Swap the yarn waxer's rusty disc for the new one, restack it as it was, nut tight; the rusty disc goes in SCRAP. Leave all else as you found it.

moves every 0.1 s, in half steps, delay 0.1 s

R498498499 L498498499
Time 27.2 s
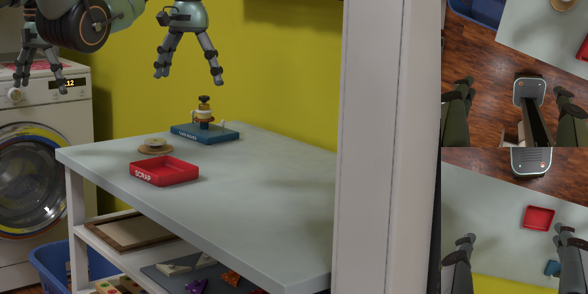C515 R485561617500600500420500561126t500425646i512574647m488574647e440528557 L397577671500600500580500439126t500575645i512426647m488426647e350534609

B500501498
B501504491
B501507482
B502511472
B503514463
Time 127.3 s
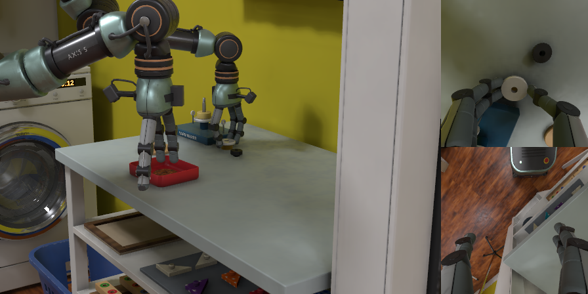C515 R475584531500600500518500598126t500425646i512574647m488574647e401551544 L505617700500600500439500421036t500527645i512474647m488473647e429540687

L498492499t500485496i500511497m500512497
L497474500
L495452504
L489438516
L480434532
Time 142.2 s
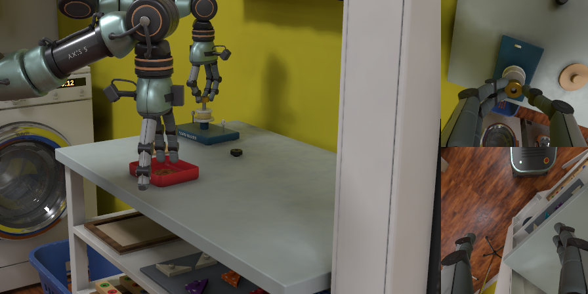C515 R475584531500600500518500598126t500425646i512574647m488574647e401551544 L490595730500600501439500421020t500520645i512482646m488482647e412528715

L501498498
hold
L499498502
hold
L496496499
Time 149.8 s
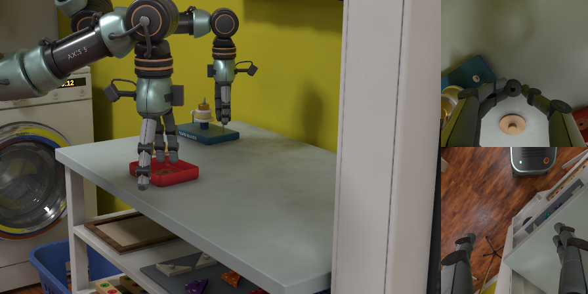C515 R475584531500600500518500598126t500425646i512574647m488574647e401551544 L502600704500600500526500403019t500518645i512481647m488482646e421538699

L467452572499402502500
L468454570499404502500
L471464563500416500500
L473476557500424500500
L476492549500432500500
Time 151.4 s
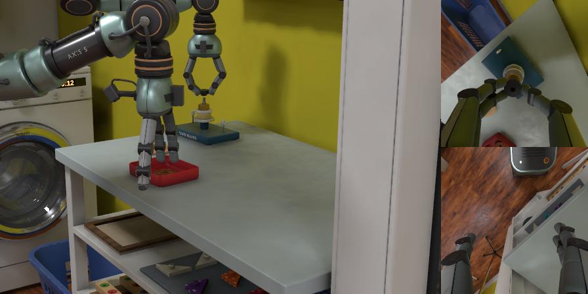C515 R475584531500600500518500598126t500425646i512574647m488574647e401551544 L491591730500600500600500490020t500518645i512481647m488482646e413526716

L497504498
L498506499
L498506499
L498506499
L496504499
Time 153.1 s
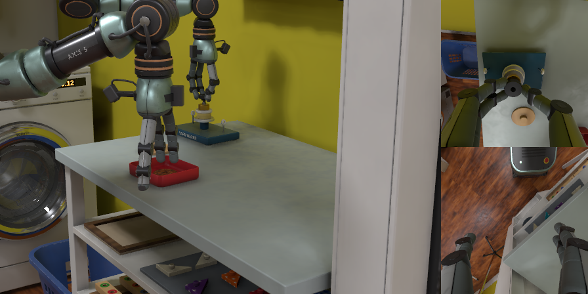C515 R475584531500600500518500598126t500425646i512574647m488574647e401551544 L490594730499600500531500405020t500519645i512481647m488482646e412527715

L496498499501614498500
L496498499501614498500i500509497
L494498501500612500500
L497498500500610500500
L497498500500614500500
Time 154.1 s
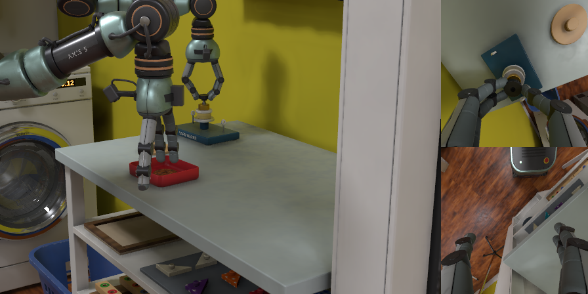C515 R475584531500600500518500598126t500425646i512574647m488574647e401551544 L490594731500600500401500511020t500518645i512481647m488482646e412527716

L500498500500612500500t500489496i500511497m500507498
L500498497500614500500t500490496i500510497m500506498
L500498497500612500500
L500498497500612500500
L500498497500614500500t500488496i500511497m500508498
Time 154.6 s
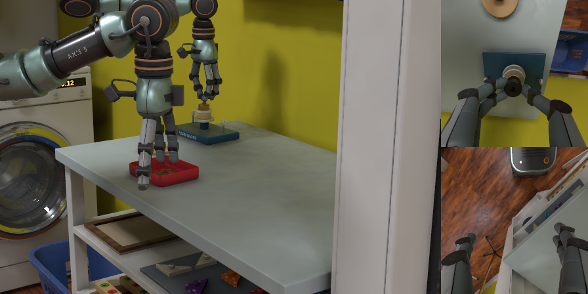C515 R475584531500600500518500598126t500425646i512574647m488574647e401551544 L491594731500600500459500591020t500518645i512481647m488482646e413527716

L498496496501614498500t500487495i500512496
L498498496501614498500t500486495i500513496m500509498
L498498496500610500500m500508497
L497498498500612500500
L497498498500612500500
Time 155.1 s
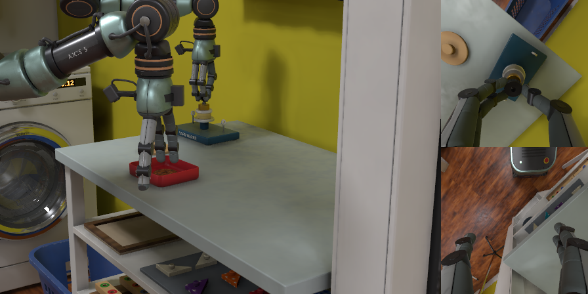C515 R475584531500600500518500598126t500425646i512574647m488574647e401551544 L491594731500600499558501581019t500518645i512481647m488483646e413527715

L497498498501604498500
L497498498501564498500
L496496499500526500500
Lt500488495i500511496m500506498
Lt500486495i500512496m500507498
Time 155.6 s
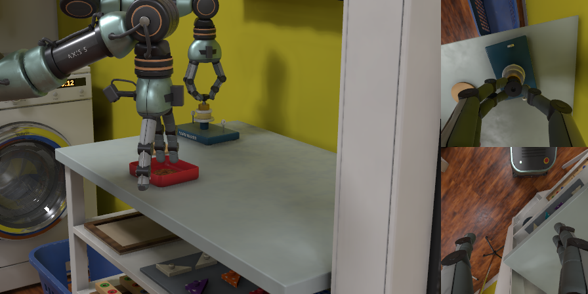C515 R475584531500600500518500598126t500425646i512574647m488574647e401551544 L491594730500600499594501533019t500518646i512481647m488483646e413527715

Lt500489496i500509497m500506498
L496498499501498498500t500496499i500503499m500502499
Lt500501500i500499500m500499500
L496496499500496500500t500502500i500498500m500498500
L497498500500488500500t500503500i500497500m500497500
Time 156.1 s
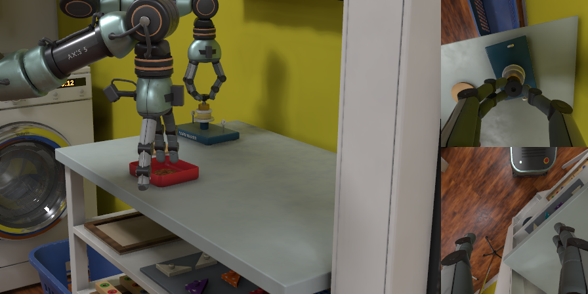C515 R475584531500600500518500598126t500425646i512574647m488574647e401551544 L491594731500600500594500535023t500521646i512480647m488481646e413527715

L498498499500452500500t500503500i500496500m500496500
L497496498500412500500t500505499i500496500m500495500
L497496498500392500500t500503500
L497496498500390500500t500502500
L497496498500388500500m500499501
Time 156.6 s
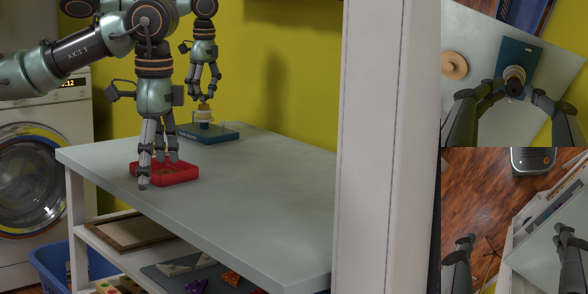C515 R475584531500600500518500598126t500425646i512574647m488574647e401551544 L491594731500600500545500589033t500525646i512476647m488476646e413527715

L498496499500386500500
L498498499500386500500
L497498498500388500500
L497496498500388500500
L496496499500386500500
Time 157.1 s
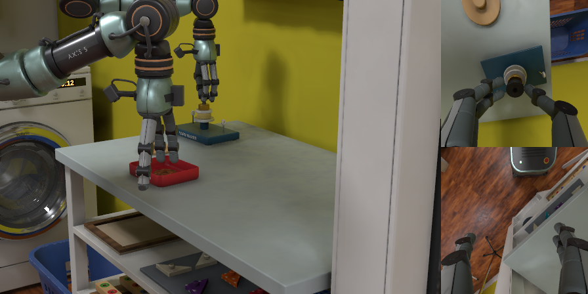C515 R475584531500600500518500598126t500425646i512574647m488574647e401551544 L491594731500600500445500583033t500526646i512475647m488476647e413527716

L496496499500390500500
L498496499500390500500
L498496499500388500500
L497498498500388500500
L496498499500386500500
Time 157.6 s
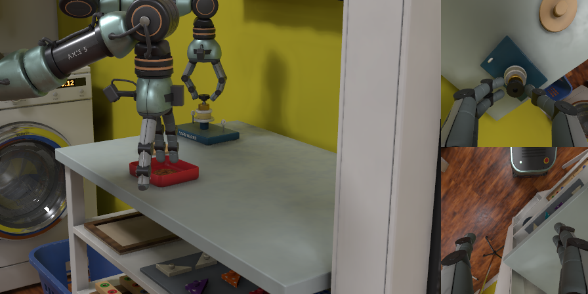C515 R475584531500600500518500598126t500425646i512574647m488574647e401551544 L491594731500600500401500484033t500526646i512475647m488476647e413527716

L496496499500388500500
L497496498500388500500
L497496498500388500500
L498498499500388500500
L498496499500390500500
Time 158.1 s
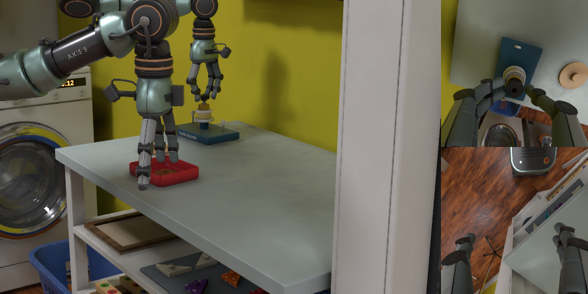C515 R475584531500600500518500598126t500425646i512574647m488574647e401551544 L491594731500600500463500407033t500526646i512475647m488476647e413527716

L497496498500388500500
L497496498500388500500
L497498498500388500500
L496498499500390500500
L496496499500390500500
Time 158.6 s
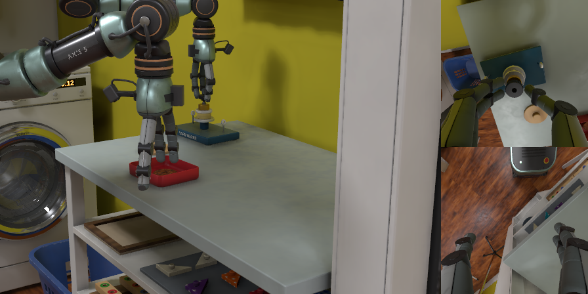C515 R475584531500600500518500598126t500425646i512574647m488574647e401551544 L490594731500600500562500422033t500526646i512475647m488476647e412527716

L498496499502388501500
L498496499502388501500
L497498498500396500500
L497496498500436500500
L497496498500474500500
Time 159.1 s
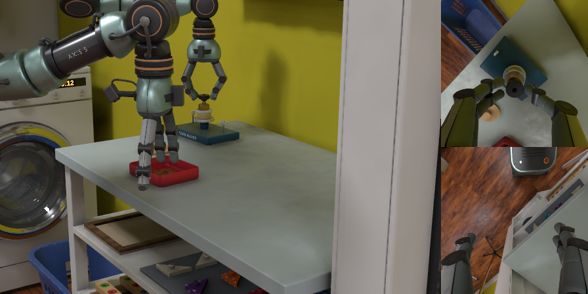C515 R475584531500600500518500598126t500425646i512574647m488574647e401551544 L490594731499600500600501491033t500526646i512475647m488476647e413527716

hold
hold
Lt500495500i500505500m500505500
L498498499501502498500t500494500i500506500m500506500
Lt500494500m500506500
L496496499500502500500t500494500i500506500m500506500
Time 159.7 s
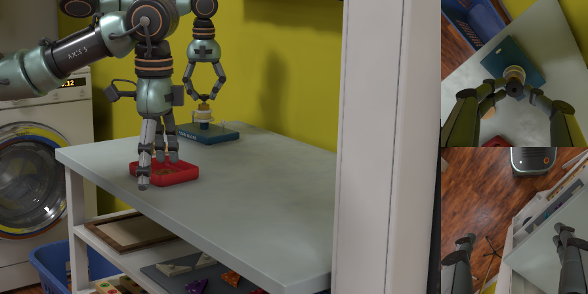C515 R475584531500600500518500598126t500425646i512574647m488574647e401551544 L491594731500600500600500491023t500521646i512481647m488481647e412527716

L496496499t500499500i500506500m500506500
L496498499500502500500t500500499i500506499m500501499
Lt500496499i500501499m500502499
Lt500486495i500506497m500508497
L498496499500502500500t500478492i500512495m500514495
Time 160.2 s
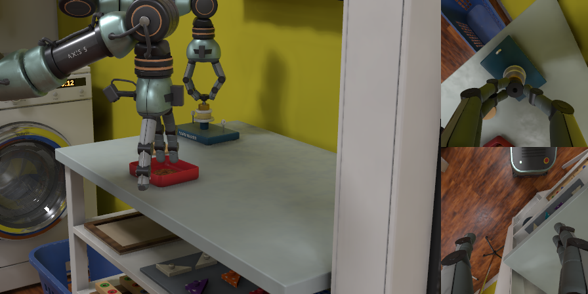C515 R475584531500600500518500598126t500425646i512574647m488574647e401551544 L490594731500600500599500489020t500521646i512484646m488483647e412527716

L497496498500510500500t500479491i500513495m500515494
L496496499500546500500t500478490i500515494m500516493
L496496499500588500500t500477489i500517493m500518493
L496496499500606500500t500476489i500517493m500519493
L496496499501612498500
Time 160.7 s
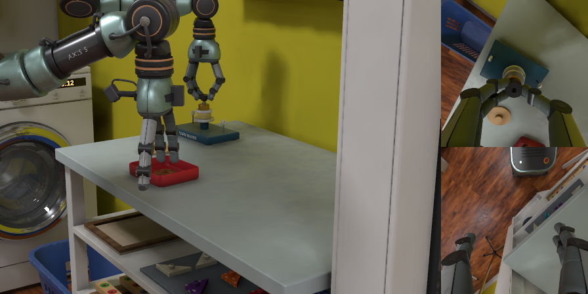C515 R475584531500600500518500598126t500425646i512574647m488574647e401551544 L491594731500600500573500431017t500519646i512485646m488484646e413527716

L496496499501612498500
L496496499500612500500
L496496499500612500500
L496496499500612500500
L497496500500614500500
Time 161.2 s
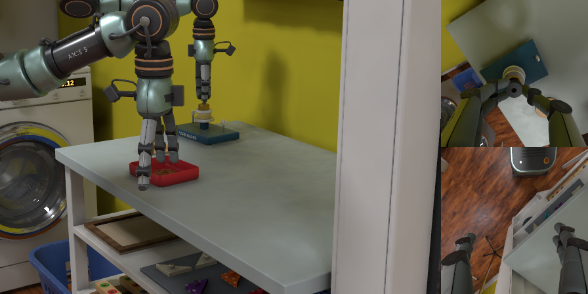C515 R475584531500600500518500598126t500425646i512574647m488574647e401551544 L490594730500600500476500403017t500519646i512485646m488484647e412527716

L497496500500612500500
L497496500501610498500
L497496500501610498500
L497496500500610500500
L497496500500614500500
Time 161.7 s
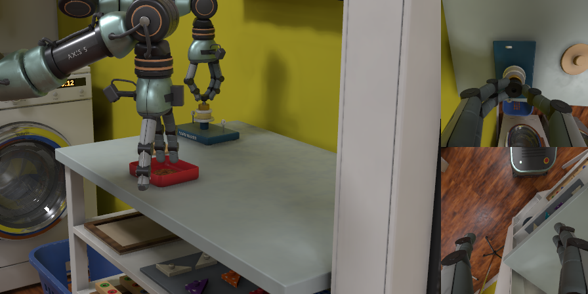C515 R475584531500600500518500598126t500425646i512574647m488574647e401551544 L490594731500600500408500461017t500518646i512485646m488484647e412527716

L497496500500612500500
L498496499500612500500
L498496499500612500500
L498496499500612500500
L498496499500614500500
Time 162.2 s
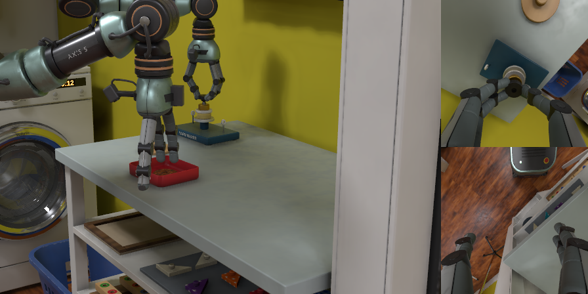C515 R475584531500600500518500598126t500425646i512574647m488574647e401551544 L490594731500600500419500559017t500518646i512485646m488484647e412527716

L497496498500614500500
L497496498500610500500
L497496498500612500500
L497496498500612500500
L497496498500614500500
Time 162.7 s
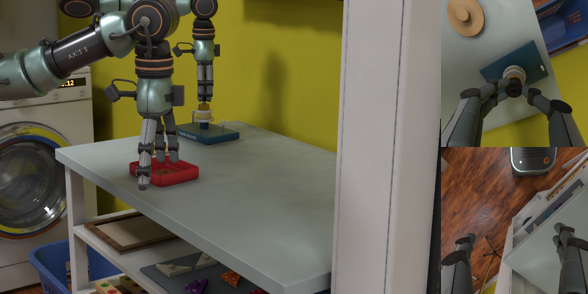C515 R475584531500600500518500598126t500425646i512574647m488574647e401551544 L491594731500600500521500598017t500518646i512485646m488484647e412527716

L497496498500614500500
L497496498500612500500
L497496498500612500500
L497496498500604500500
L497496498500566500500
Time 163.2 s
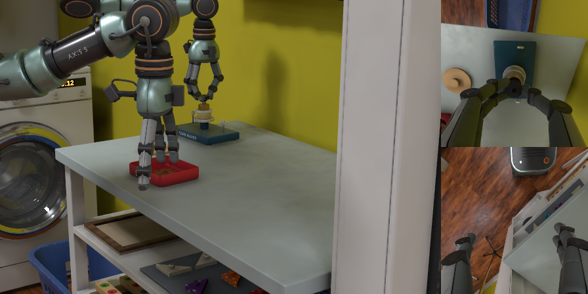C515 R475584531500600500518500598126t500425646i512574647m488574647e401551544 L491594731499600500590501543017t500519646i512485646m488484647e413527715

L494496498501524498500
hold
L496496499500500500500
hold
hold
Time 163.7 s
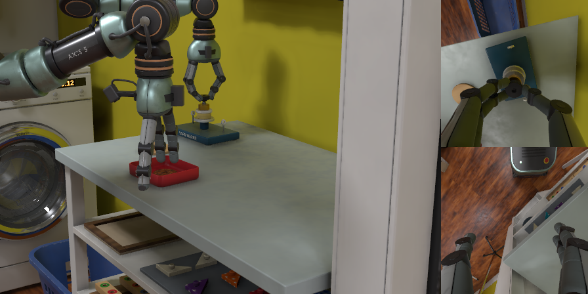C515 R475584531500600500518500598126t500425646i512574647m488574647e401551544 L491594731500600500594500533017t500519646i512485646m488484647e413527716

Lt500481492i500513495m500514494
L496496499500498500500t500494498i500504499m500505499
L496496499500496500500t500501500i500499500m500499500
L497496498500490500500t500502500i500498500m500498500
L497496498501452498500t500502500i500497500m500497500
L497498498501412498500t500503500i500496500m500496500
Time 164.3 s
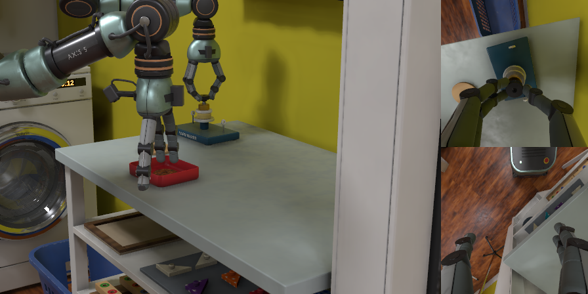C515 R475584531500600500518500598126t500425646i512574647m488574647e401551544 L490594731500600500592501540022t500522646i512483646m488482647e412527716

L497498498500392500500t500505499i500493500m500494500
L497496498500390500500t500505499i500494500
L498496499500386500500t500502499i500496500
L498496499500388500500
L497498498500390500500t500499500
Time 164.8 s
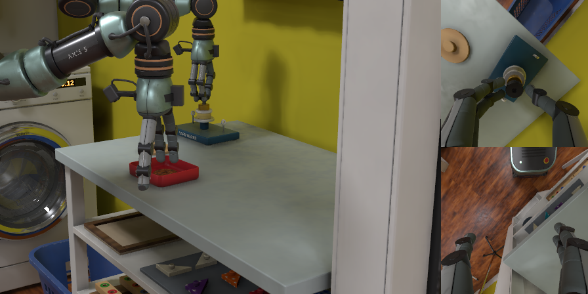C515 R475584531500600500518500598126t500425646i512574647m488574647e401551544 L490594731500600500515500599034t500527645i512476647m488476647e412527716

L497498498500390500500
L497496498500388500500
L498496499500388500500
L498496499500388500500
L497498498500390500500
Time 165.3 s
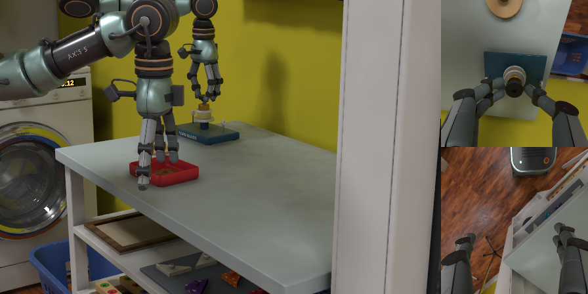C515 R475584531500600500518500598126t500425646i512574647m488574647e401551544 L490594731500600500416500555033t500526645i512476647m488476647e412527716

L497498498500388500500
L497496500500390500500
L498496499501388498500
L497496498501390498500
L497498498500388500500
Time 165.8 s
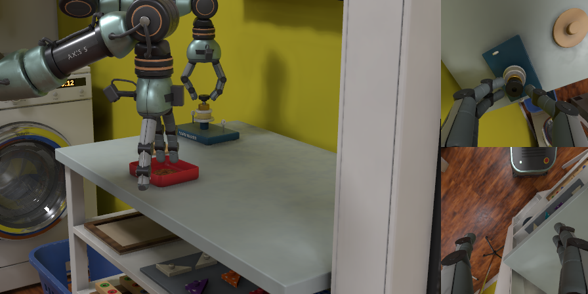C515 R475584531500600500518500598126t500425646i512574647m488574647e401551544 L491594731500600500406500465033t500526645i512476647m488476647e412527716

L498496499500390500500
L498496499500388500500
L497496498500386500500
L496498499500386500500
L496498499500390500500
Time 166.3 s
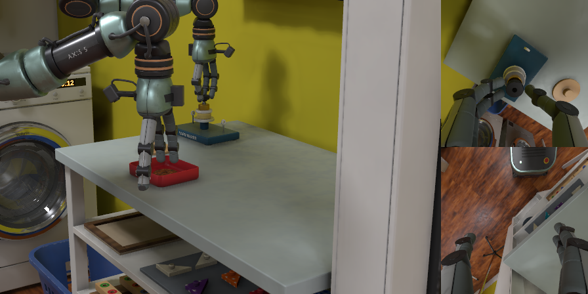C515 R475584531500600500518500598126t500425646i512574647m488574647e401551544 L490594731500600500483500402033t500526645i512476647m488476647e412527716

L497498498500388500500
L498496499500390500500
L498496499500386500500
L497496498500388500500
L497498498500390500500
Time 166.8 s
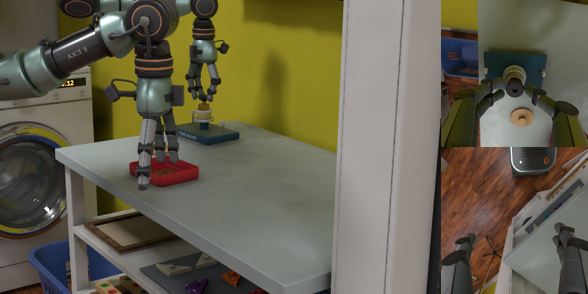C515 R475584531500600500518500598126t500425646i512574647m488574647e401551544 L490594731500600500577500436033t500526645i512476647m488476647e412527716

L498498499500398500500
L498496499500434500500
L497496498
hold
hold
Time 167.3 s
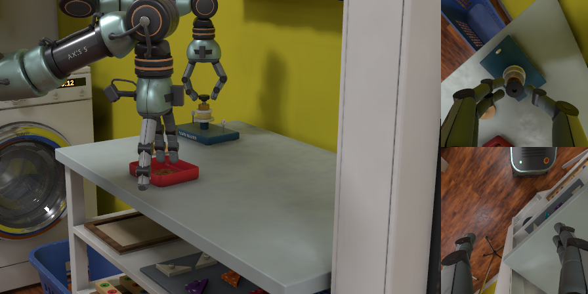C515 R475584531500600500518500598126t500425646i512574647m488574647e401551544 L490594731500600499600500490033t500526645i512476647m488476647e412527716

Lt500497500i500504500m500505499
Lt500496500i500505500m500506499
Lt500496500m500506500
L498498499500502500500t500496500i500505500m500505500
Lt500501500i500505500m500504500
Li500505500m500505500
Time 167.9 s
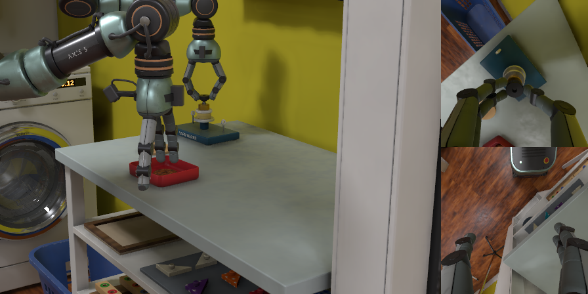C515 R475584531500600500518500598126t500425646i512574647m488574647e401551544 L490594731500600499599500489023t500523645i512482647m488483647e413527716

L497496498500502500500t500499500i500501500m500501500
Lt500489497i500506497m500506497
Lt500481493i500512495m500512495
L498498499501508498500t500476490i500517493m500517493
L496496499501548498500t500483493i500513495m500512495
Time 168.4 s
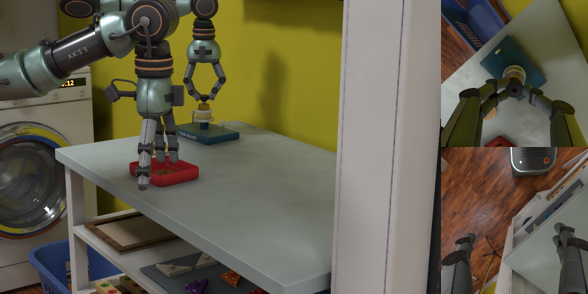C515 R475584531500600500518500598126t500425646i512574647m488574647e401551544 L491594731500600499599500486019t500520645i512483646m488485646e412527716

L496496499500588500500t500486495
L496496499500606500500m500511496
L497496498501610498500i500512496
L497496498501612498500
L497496498500610500500
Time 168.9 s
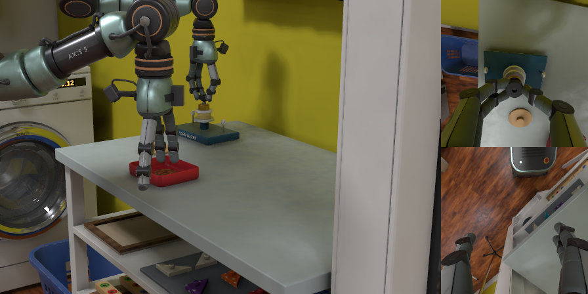C515 R475584531500600500518500598126t500425646i512574647m488574647e401551544 L490594731500600500538500407019t500520645i512484646m488485646e412527716

L497496498500610500500
L497496498500612500500
L497496498500614500500
L497496498500612500500
L496496499500610500500
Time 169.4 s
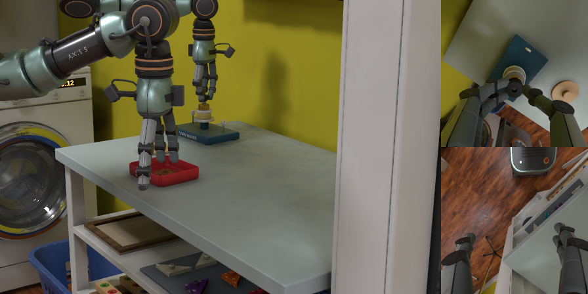C515 R475584531500600500518500598126t500425646i512574647m488574647e401551544 L490594731500600500448500414019t500520645i512483646m488485646e412527715

L497496498500612500500
L497496498500614500500
L497496498500614500500t500484494i500513495
L496496499498612499500
L496496499498610499500t500485494
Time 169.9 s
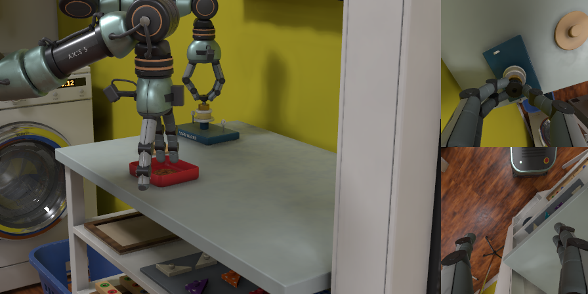C515 R475584531500600500518500598126t500425646i512574647m488574647e401551544 L490595731500600500400500502019t500520645i512483646m488485646e412527716

L497496498501610498500
L497496498501612498500
L497496498500612500500
L497496498500612500500
L497496498500610500500
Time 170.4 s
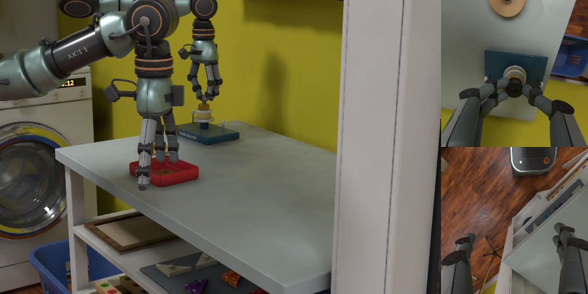C515 R475584531500600500518500598126t500425646i512574647m488574647e401551544 L490595731500600500450500587019t500520645i512483646m488485646e412527716

L497496498500612500500
L497496498500612500500
L496496499501614498500
L496496499501612498500
L496496499500612500500
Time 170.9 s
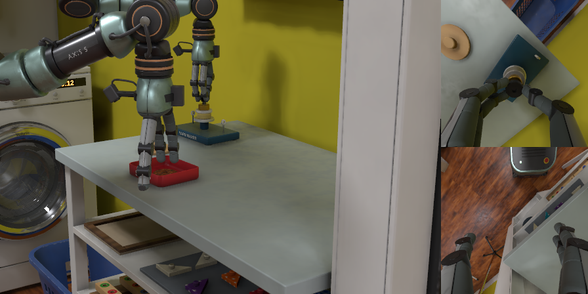C515 R475584531500600500518500598126t500425646i512574647m488574647e401551544 L490595731500600500559500581019t500520645i512483646m488485646e412527716

L497496498500610500500t500483493i500514494m500513495
L497496498500604500500t500481492i500516494m500514495
L496496499501566498500t500482492i500515494m500513495
Lt500483493i500514495m500512495
hold
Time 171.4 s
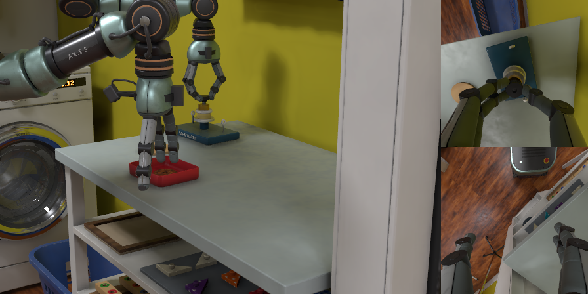C515 R475584531500600500518500598126t500425646i512574647m488574647e401551544 L490595731500600500594500533018t500520645i512484646m488485646e412527716

Lt500481492i500515494m500514495
Lt500484494i500512496m500511496
Lt500495498i500504499m500504499
L497496498500498500500t500501500i500499500m500499500
Lt500502500i500498500m500498500
L498496499500490500500t500503500i500497500m500497500
L498496499500452500500t500503500i500496500m500496500
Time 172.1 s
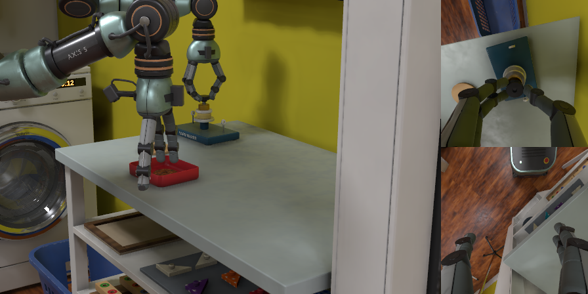C515 R475584531500600500518500598126t500425646i512574647m488574647e401551544 L490595731500600500593500537024t500523645i512481646m488483646e412527716

L497498498500412500500t500503500m500496500
L497498498500392500500t500501500i500496500m500496500
L498496499500390500500m500496500
L498496499500390500500
L497496498500388500500m500498500
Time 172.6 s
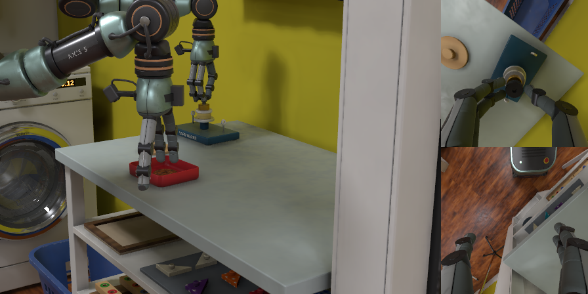C515 R475584531500600500518500598126t500425646i512574647m488574647e401551544 L490595731500600500525500597031t500525645i512477647m488477646e412527716

L497498498500390500500i500499500
L496498499500388500500m500499500
L497496498500386500500
L498496499500388500500
L498496499500388500500
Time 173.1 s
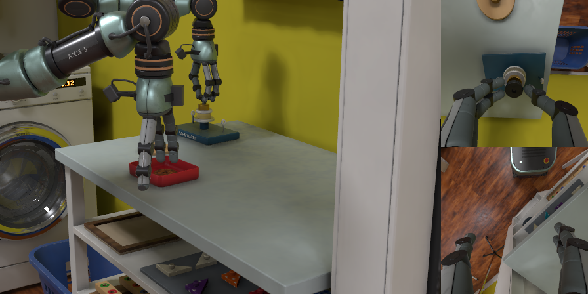C515 R475584531500600500518500598126t500425646i512574647m488574647e401551544 L490594731500600500430500571032t500525645i512476647m488476647e412527716

L497498498500386500500
L497498498500388500500
L497498498500388500500
L498496499500388500500
L498496499500388500500
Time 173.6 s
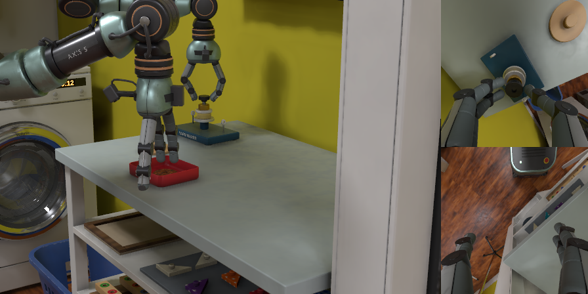C515 R475584531500600500518500598126t500425646i512574647m488574647e401551544 L490595731500600500403500476032t500525645i512476647m488476647e412527716

L498496499500388500500
L497496498500390500500
L497498498500390500500
L496498499500386500500
L498496499500388500500
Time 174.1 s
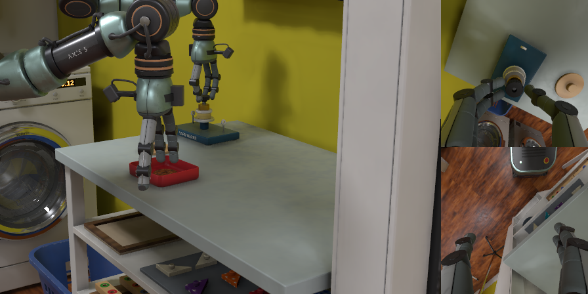C515 R475584531500600500518500598126t500425646i512574647m488574647e401551544 L490595731500600500473500404032t500525645i512476647m488476647e412527715

L498496499500390500500
L497498498500388500500
L497498498500390500500
L498496499502386501500
L498496499502388501500
